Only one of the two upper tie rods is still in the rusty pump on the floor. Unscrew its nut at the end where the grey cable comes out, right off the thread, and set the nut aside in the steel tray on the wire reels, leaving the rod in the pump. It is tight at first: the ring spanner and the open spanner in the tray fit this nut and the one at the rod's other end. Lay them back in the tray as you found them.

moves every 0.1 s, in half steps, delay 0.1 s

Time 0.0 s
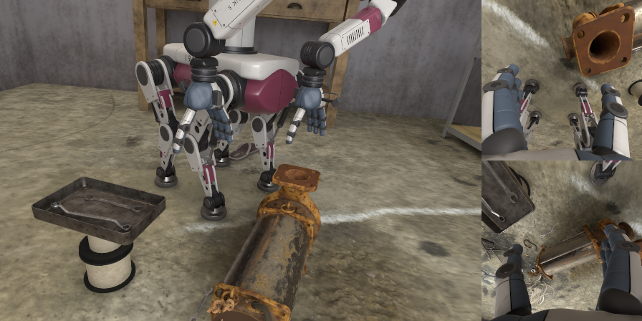C525 R479570429500600500569500572126t500425645i523574647m500574647r477574647e530454407 L553576474500600500431500428126t500576645i523426647m500426647r477426647e609475510

hold
R498506502e515514515 L498506502e501496486
R494518506502500502500e534540536 L494518506502500502500e502496466
R496524504e544554546 L496526504e504500454
R504518498500500500500e540546544 L504520496500500500500e504494456
R506506494498500498500e526524535 L508504492498500498500e502484466
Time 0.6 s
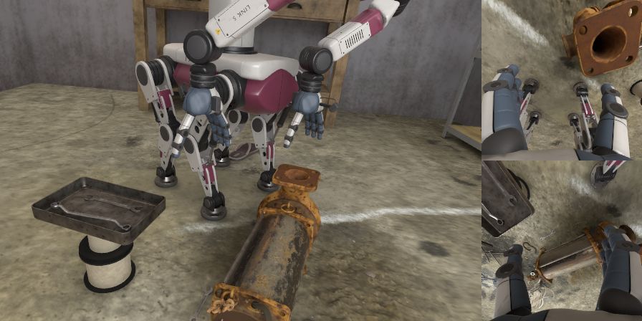C525 R479574430499600501569500572126t500425645i523574647m500574647r477574647e537463415 L552581474499600501431500428126t500576645i523426647m500426647r477426647e609474502

R504500494
hold
hold
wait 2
Ri500504499r500504499
Ri500512494r500512494
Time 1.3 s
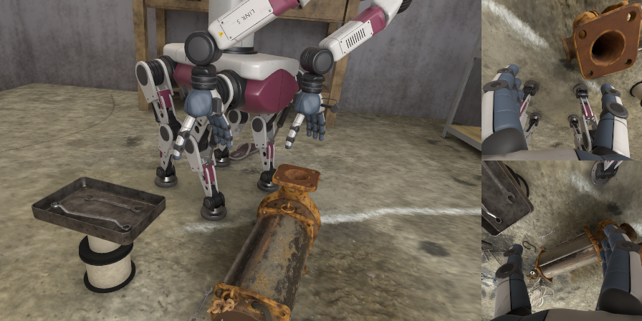C525 R480574429500600500569500572126t500425645i523575646m500574647r477575646e539464417 L553580474500600500431500428126t500576645i523426647m500426647r477426647e609472500

Ri500518490r500518490
Ri500517490r500517490
Ri500513491r500513491
Ri500511492r500511492
Ri500508493r500508493
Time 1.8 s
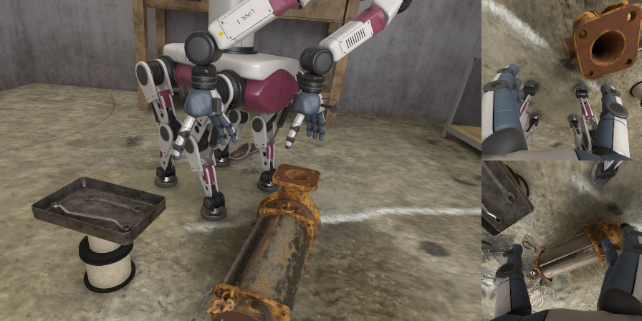C525 R479574429500600500569500572126t500424645i523597634m500574647r477597634e539464417 L553580474500600500431500428126t500576645i523426647m500426647r477426647e609472500

Ri500506495r500506495
Rt500503500m500498500
R490504496498512500500t500511500m500489500
R478508491500528500500t500512500m500488500
R469510487500538500500t500510499m500489499
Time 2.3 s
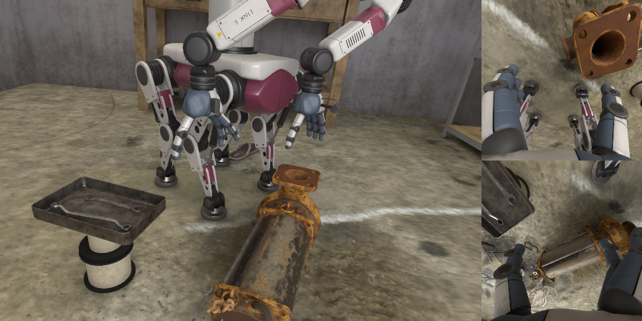C525 R477575428500600500575500566113t500433646i523602629m500564647r477603629e536464414 L553580474500600500431500428126t500576645i523426647m500426647r477426647e609472500

R469510485500540500500t500508499m500490499
R469510485500538500500t500507500m500489500
R469510485500538500500t500506500m500488500
R469510487500538498500t500506500m500488500
R469510487500538498500t500507500m500488500
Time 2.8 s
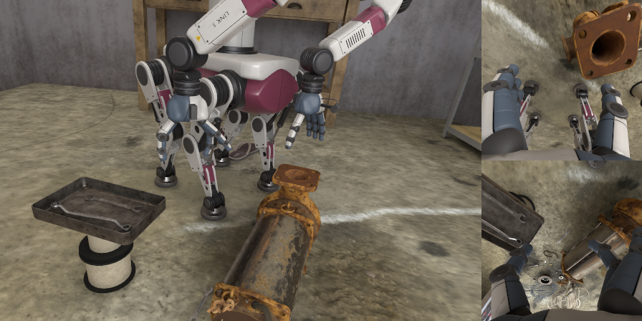C525 R469578424500600500594500535086t500443645i523602629m500547647r477603629e523465403 L553580474500600500431500428126t500576645i523426647m500426647r477426647e609472500

R469510487500538500500t500508500m500488500
R469510485500538500500t500509500m500488500
R469512485500540500500t500509500m500488500
R467512484500540500500t500510500m500488500
R469510487500538500500t500509500m500488500
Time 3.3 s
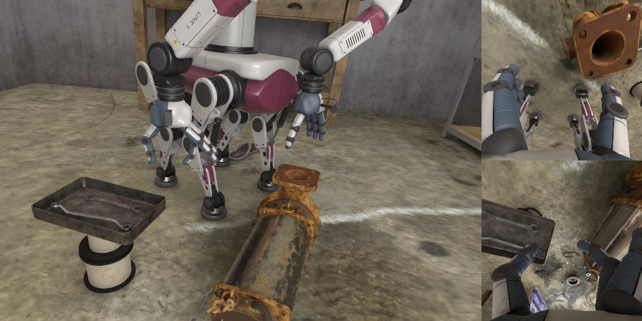C525 R461581420500600499600500500057t500454645i523602629m500529647r477603629e508464395 L553580474500600500431500428126t500576645i523426647m500426647r477426647e609472500

R469510487500538500500t500509500m500495500
R469510485500538500500t500511500m500495500
R467510484500538500500t500512500
R469510485500538498500t500512500
R469510485500538498500t500507499m500497499
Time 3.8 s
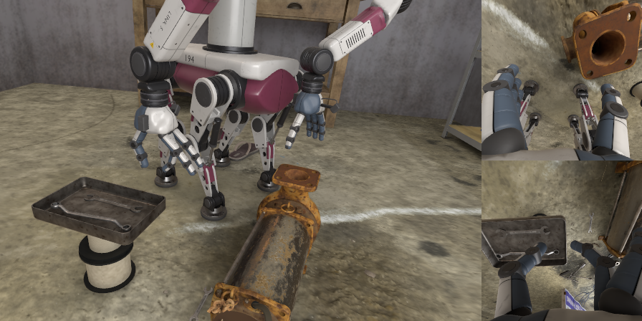C525 R453583417500600499595500469036t500467646i523602629m500521647r477603629e496463391 L553580474500600500431500428126t500576645i523426647m500426647r477426647e609472500

R469510487502538500500t500511497i500498502m500483494r500498502
R469510487502538500500t500506499i500501500m500501500r500500501
R469510485500538500500t500510498i500498502m500490497r500498502
R469510485500538500500t500501501i500501500m500508503r500500499
R469510485500538500500r500501499
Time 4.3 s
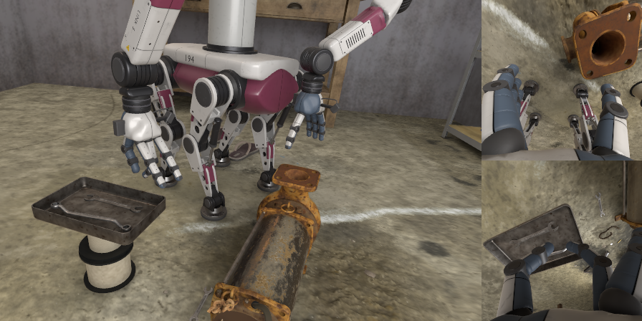C525 R445586413500600500578500438016t500479644i523602630m500513644r477601631e480461388 L553580474500600500431500428126t500576645i523426647m500426647r477426647e609472500

R469510485500538500500r500503498
R469510487500538500500
R469510487500538500500i500501499r500502498
R469510487500538498500m500501500
R469510485498538498500
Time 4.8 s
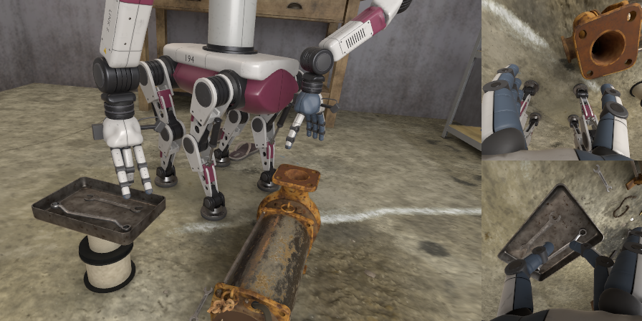C525 R436589409500600500552500414025t500478645i523601630m500520647r477602630e466459389 L553580474500600500431500428126t500576645i523426647m500426647r477426647e609472500

R469510485500538500500
R469510485500538500500
R469510485500538500500
R469510487500538500500
R469510487500538500500
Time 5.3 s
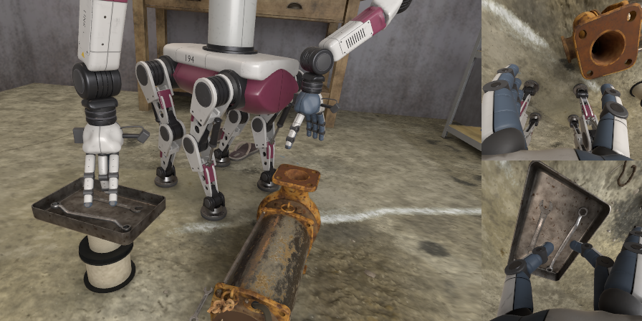C525 R428592405500600500519500402025t500478645i523601630m500521647r477602629e454459393 L553580474500600500431500428126t500576645i523426647m500426647r477426647e609472500

R469510485500540500500
R469510485500540500500
R469510485500538500500
R471510487500538500500
R473510487500536500500
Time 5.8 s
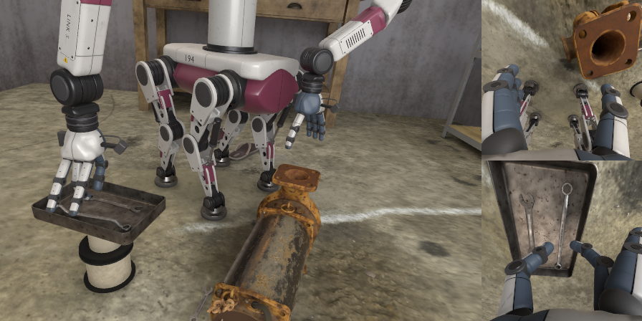C525 R419595401500600500480500402025t500478645i523601631m500521647r477602629e447462397 L553580474500600500431500428126t500576645i523426647m500426647r477426647e609472500

R482508491498524500500
hold
R498500500500502500500
hold
hold
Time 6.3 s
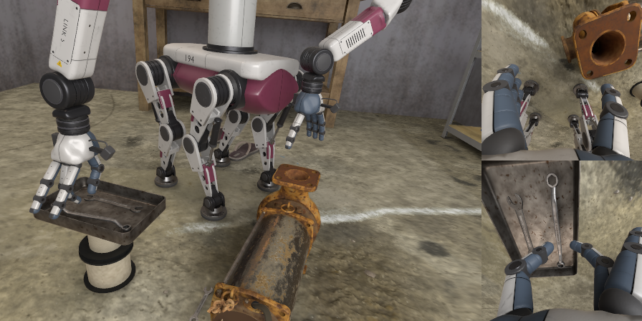C525 R417595400500600500470500405025t500478645i523601631m500521647r477602629e447464398 L553580474500600500431500428126t500576645i523426647m500426647r477426647e609472500

hold
R500520502t500501500m500499500
R500538504t500504499i500500499m500494498r500499501
R500550506500502500500t500503500i500501499m500496500r500501500
R500552508t500503499m500496499r500499500
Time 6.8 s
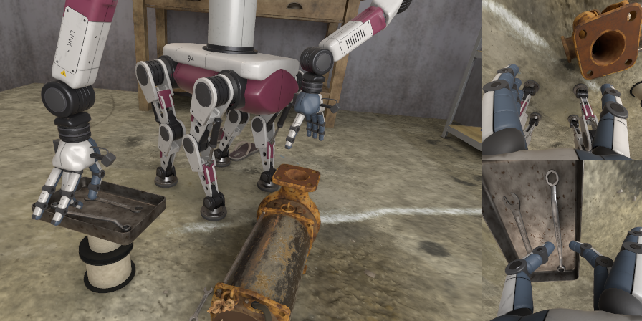C525 R416602401500600500469500405019t500480644i523599632m500517646r477603629e450471403 L553580474500600500431500428126t500576645i523426647m500426647r477426647e609472500

R500548508t500506498i500500499m500491497r500497503
R500540506t500501500i500503497m500499500r500500499
R500530504t500503499i500502498m500495498r500501499
R500520502t500499501i500505496m500501501r500503497
R500510500t500503500i500503498m500495499r500499501
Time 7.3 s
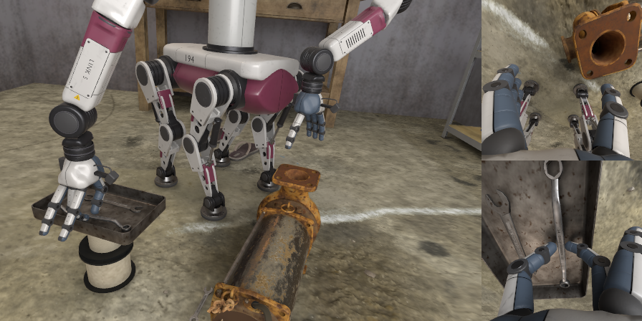C525 R417611402500600500469500405011t500483644i523598633m500512644r477601630e452483413 L553580474500600500431500428126t500576645i523426647m500426647r477426647e609472500

Rt500499501i500504496m500505502r500501499
Rm500505502r500501499
Rt500498501m500506502
hold
Rm500504501
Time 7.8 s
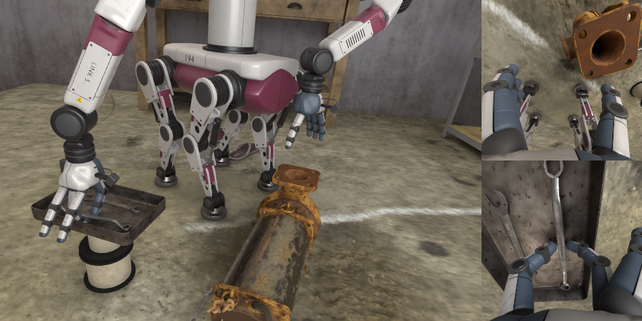C525 R417612402500600500469500405015t500482645i523602629m500515646r477602629e452483414 L553580474500600500431500428126t500576645i523426647m500426647r477426647e609472500

hold
R500500500500502500500t500505500m500496500
hold
Rt500505500m500494500
Rt500505500m500495500
Rt500503499i500499501m500494498r500499501
R500502500t500507497i500496503m500488495r500495504
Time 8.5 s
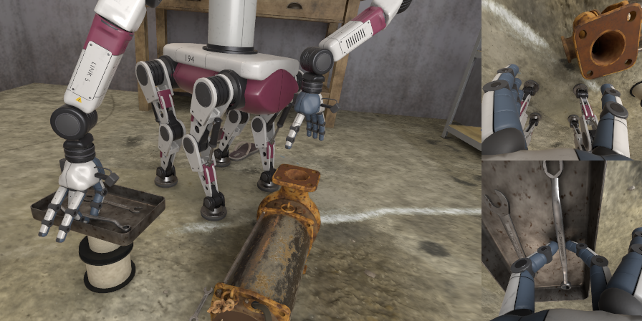C525 R416612402500600500468500405009t500486645i523602629m500513648r477602629e452483413 L553580474500600500431500428126t500576645i523426647m500426647r477426647e609472500

Rt500510495i500494505m500483492r500494505
Ri500494505r500494505
Rt500511496i500494505m500484493r500494505
Rt500511496i500493505r500493505
Ri500493504r500493504
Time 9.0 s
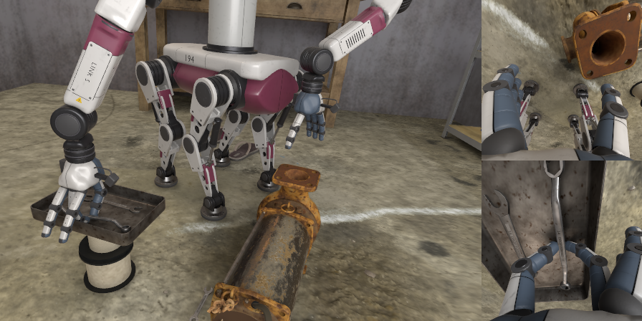C525 R416612402500600500468500405007t500487645i523595635m500511646r477594636e452483414 L553580474500600500431500428126t500576645i523426647m500426647r477426647e609472500

Ri500493504r500493504
Ri500493504r500493504
Ri500494503r500493504
Ri500494503r500493504
R500498500i500495503r500493503
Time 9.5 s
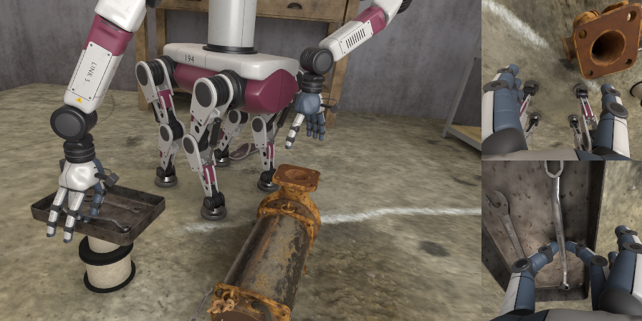C525 R416612402500600500468500405007t500487645i523585641m500511646r477585642e452483414 L553580474500600500431500428126t500576645i523426647m500426647r477426647e609472500

R498486500
R498474500i500497502
R500470500i500497502e486460463
R502474500
R500484500
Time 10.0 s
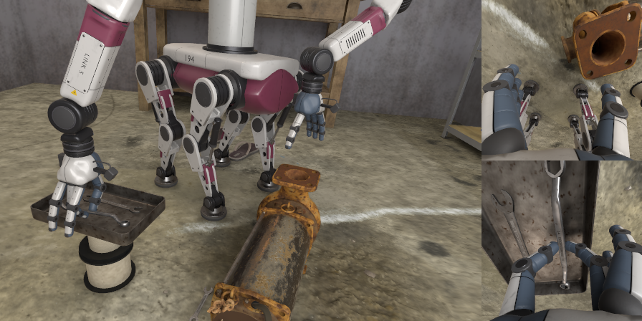C525 R416608402500600499468499405007t500487645i523579644m500511646r477577645e451478408 L553580474500600500431500428126t500576645i523426647m500426647r477426647e609472500

hold
hold
hold
hold
Li500495498r500495498
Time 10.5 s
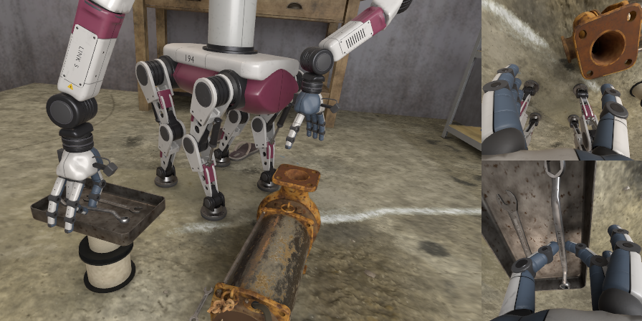C525 R416606402500600500468500405007t500487645i523578645m500511646r477577645e450475406 L553580474500600500431500428126t500576645i523426647m500426647r477426647e609473500

Li500487494r500487494
Li500477487r500481490
Lr500485491
Li500485489r500487491
Li500492493r500488491
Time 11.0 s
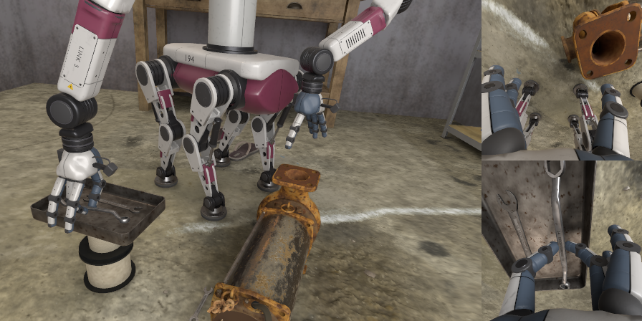C525 R416606402500600500468500405007t500487645i523578645m500511646r477577645e450475406 L553580474500600500431500428126t500576645i523406636m500426647r477409638e609473500

hold
hold
R500472500 L510478496492500508500t500496500m500504500
R504442500500498500500 L522456495481500517500t500488500m500512500
R520420503500496500500 L530444491475500523500t500488500m500512500
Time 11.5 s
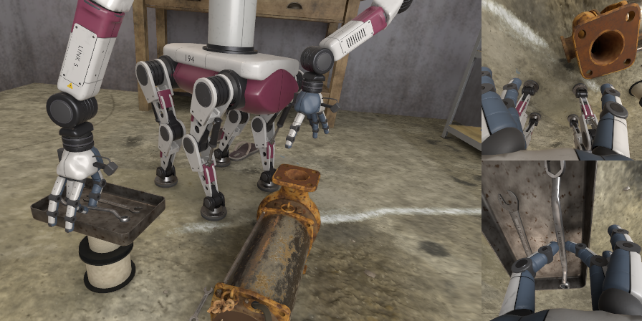C525 R416602402500600499468499405007t500487645i523578645m500511646r477577645e448468401 L554577473496600496431495428126t500573645i523398629m500429647r477398629e616469503

R541416512500490498500 L528442493475500525500t500490499m500511499
R573426521502484496500 L530438491475500525500t500492499m500511499
R595440528502478494500 L530438491473500525500t500494500m500512500
R607450529502476494500 L532438492473500525500t500494500m500513500
R607454529502476494500 L532440494473500525500t500493500m500513501
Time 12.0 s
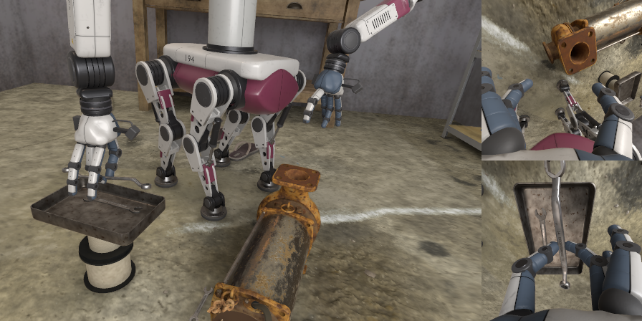C525 R433584407503600500481500402007t500487645i523578645m500511646r477577645e448448390 L562561470475593473436463433092t500559645i523398629m500449646r477397629e634460520

R605454527502476494500 L530440491473500525500t500492499m500512500
R603456527502474496500 L528440491475500527500t500491500m500512500
R605456525502474496500 L530440491475500527500t500491500m500505500
R605454525502476496500 L532442492473500525500t500491500m500505500
R603454527502476494500e607474483 L530442491473500525500t500490500
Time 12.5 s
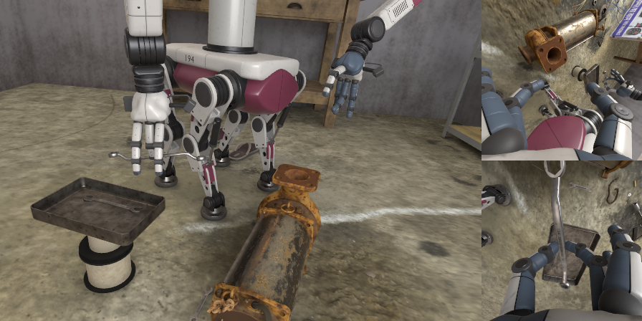C525 R458573413506600502501502400007t500487645i523578645m500511646r477577645e466442382 L568546468457578455446438443068t500549645i523398629m500464647r477397629e642454536

R603456527502476494500e611474491 L530440491473500525500t500491500
R605456527502476496500e608470499 L531442489473500525500t500494500m500501500
R607454529502476496500e606464507 L530442491473500525500t500493499i500502502m500514497r500501501
R605456529502476494500e605462515 L528444491475500525500t500497500i500499500m500501500r500500499
R605456527502476494500e603458521 L526446491477500523500t500492499i500500501m500509498r500501500
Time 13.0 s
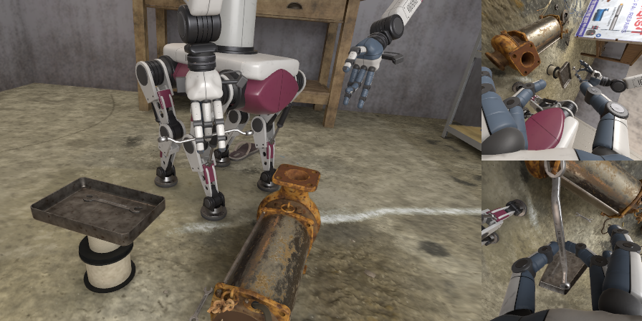C525 R486561420510599505523503403007t500487645i523578645m500511646r477577645e495433380 L576530465442554439463416461051t500539645i523398630m500469646r477397629e646448551

R605456527502476494500 L520456493479500519500t500498500i500499499m500494501r500499499
R605454527502476496500 L516470495485500515500r500498498
R605454527502476496500 L508484496492500508500i500499499
R607454527502476494500 L504494498i500498498r500496496
R605456527502476494500 Li500496496r500496496
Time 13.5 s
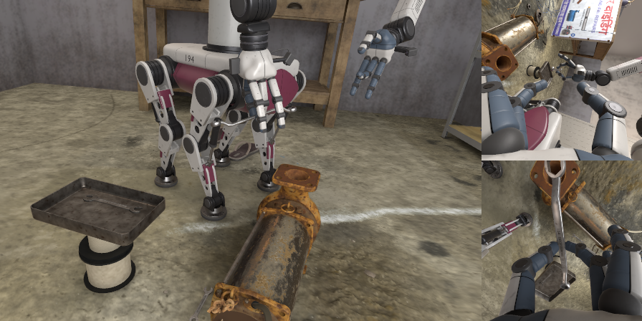C525 R517547428512599509546503411007t500487645i523578645m500511646r477577645e526417391 L581520463435534432476406475049t500535645i523400631m500468646r477401632e646447556

R605456527502476494500 Li500497497
R605454527500476494500 Li500496497
R603454527500478494500
R595458524502478496500 Li500498498
R583466520502480496500
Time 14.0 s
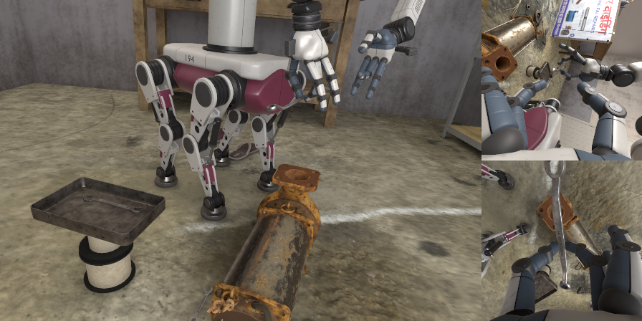C525 R544536435515598513564501423007t500487645i523578645m500511646r477577645e542401406 L581520463436534432476406475049t500535645i523397629m500467646r477401632e646447556

R565472517502486496500
R545480512500490496500
R524488505500494498500
hold
R502500500
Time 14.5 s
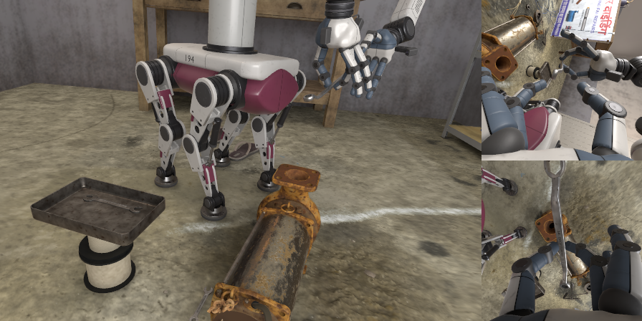C525 R557530438515598515572500430007t500487645i523578645m500511646r477577645e545396412 L581520463436534432476406475049t500535645i523397629m500467646r477401632e646447556

hold
hold
L487510487492504492500
L473520473483506483500
Rt500512495m500485494 L466524464481508481500
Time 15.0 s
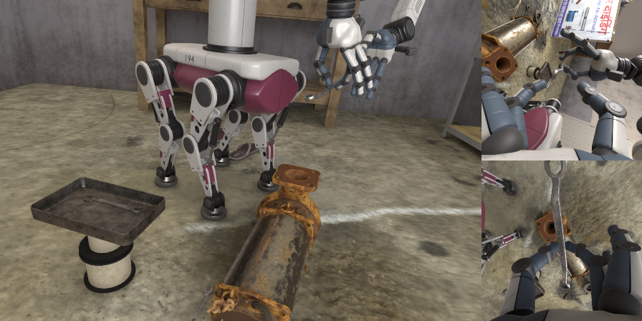C525 R557530438515598516572500430007t500487645i523578645m500511646r477577645e545396412 L580520462436534432474406477049t500535645i523397629m500467646r477401632e646449556

L462522462485506485500
L462518462490504490500
L464514464
L469510469498500498500
L477508475
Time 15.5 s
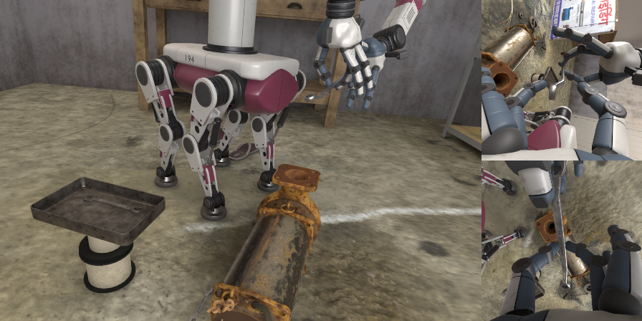C525 R557530438515598516572500430007t500487645i523578645m500512647r477577645e545396412 L571526453436534431463408490049t500535645i523397629m500467646r477401632e641460548

L487504487
hold
hold
hold
Lt500496500m500504500r500497497
Lt500495500m500505500
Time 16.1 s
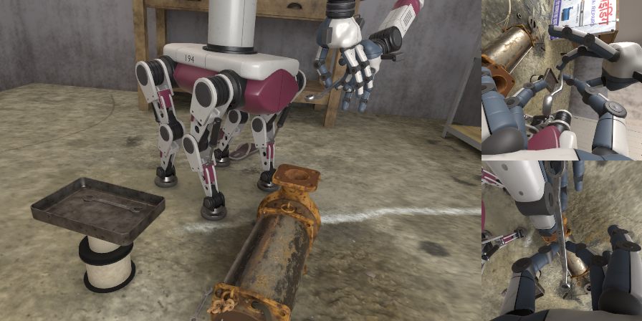C525 R557530438515598516572500430007t500487645i523578645m500512647r477577645e545396412 L567527449436534431462408490049t500535645i523397629m500467646r477401632e639463546

hold
Lt500495500m500505500
Lt500495500m500505500
Lt500495500m500505500
Lt500495500m500505500
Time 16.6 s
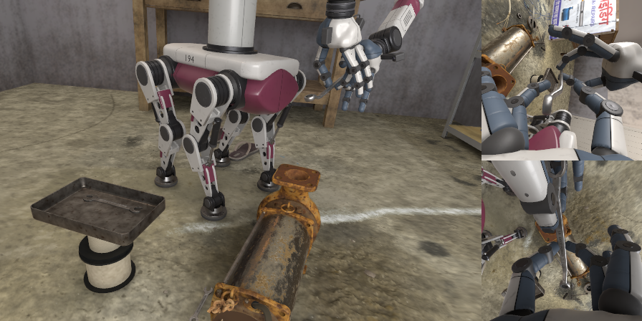C525 R557530438515598516572500430007t500487645i523578645m500512647r477577645e545396412 L567527449436534431462408490035t500528645i523397629m500475646r477401633e639463546

Lt500495500m500505500
Lt500495500m500505500
Lt500495500m500505500
Lt500495500m500505500
Lt500495500m500505500
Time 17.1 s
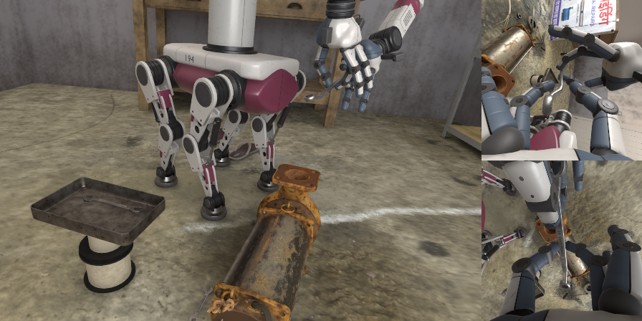C525 R557530438515598516572500430007t500487645i523578645m500512647r477577645e545396412 L567527449436534431462408490020t500520645i523397629m500483646r477401633e639463546

Lt500496500m500505500
Lt500496500m500505500
Lt500496500m500505500
Lt500496500m500505500
Lt500496500m500505500
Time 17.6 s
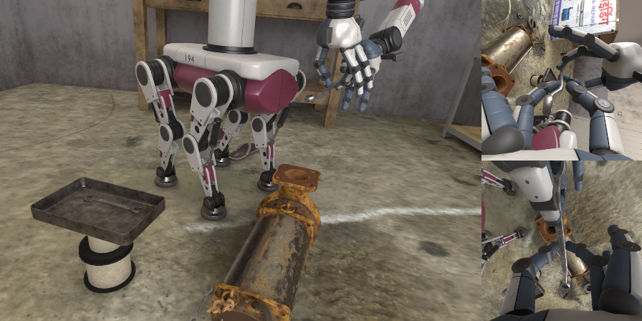C525 R557530438515598516572500430007t500487645i523578645m500512647r477577645e545396412 L567527449436534431462408490008t500515645i523397629m500489647r477401633e639463546

Lt500496500m500505500
Lt500496500m500502500
Lt500494497i500501501m500510495r500497497
Lt500483491i500505504m500527483r500499499
Lt500473483i500506505m500540469r500502502
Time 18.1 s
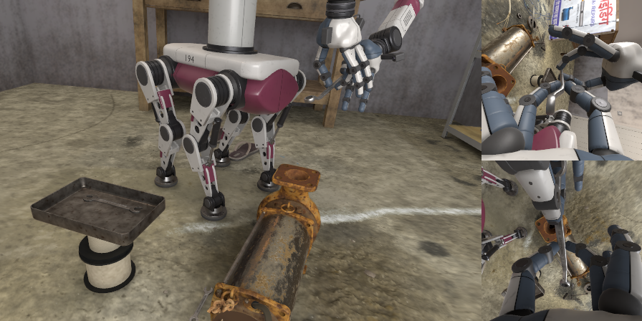C525 R557530438515598516572500430007t500487645i523578645m500512647r477577645e545396412 L567527449436534431462408490001t500512645i523398629m500493647r477402633e639463546

Lt500471482i500506505m500542466r500505504
Li500506505r500505504
Li500506505r500505504
Li500507505m500542467r500504503
Li500507504r500503502
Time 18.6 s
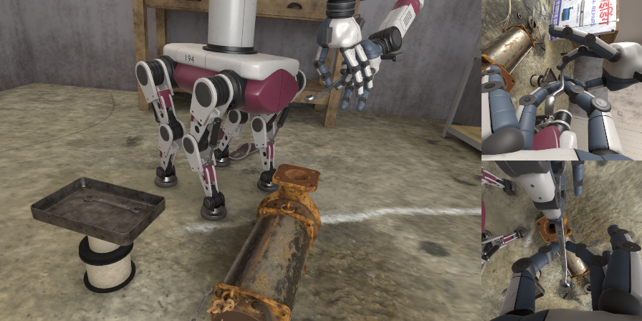C525 R557530438515598516572500430007t500487645i523578645m500512647r477577645e545396412 L567527449436534431462408490000t500510644i523407637m500494645r477408638e639463546

hold
Rt500506497m500492497 Li500505503r500502501
Rt500501500m500499500 Li500507504r500502501
Rt500498500m500501500 Lr500503502
Rt500497500m500503500 Li500504502r500504502
Rt500496500m500503500
